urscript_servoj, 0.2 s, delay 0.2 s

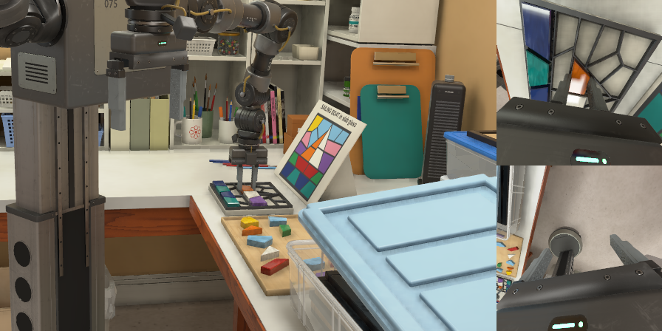R joints 133 39 -128 102 -75 30 146, 512 -347 468, 0 0 -100, 0 -100 0, 110. L joints 0 89 -110 93 20 -3 49, -19 650 43, 0 -1 -100, 65 76 -1, 31. Torso joints 883. Base. Camera 1233 -1107 673, -56 79 -25, 81 59 5
servoj([2.3251, 0.6855, -2.2396, 1.7880, -1.3108, 0.5168, 2.5471]) # right
rq_move(0) # right
servoj([-0.0021, 1.5573, -1.9136, 1.6151, 0.3459, -0.0466, 0.8516]) # left
rq_move(182) # left
set_torso([0.883])
set_base([0.000, 0.000, 0.0000])

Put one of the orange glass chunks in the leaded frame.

servoj([-0.0026, 1.5532, -1.9130, 1.6094, 0.3459, -0.0449, 0.8535]) # left
rq_move(147) # left
set_base([0.000, 0.000, -0.0004])
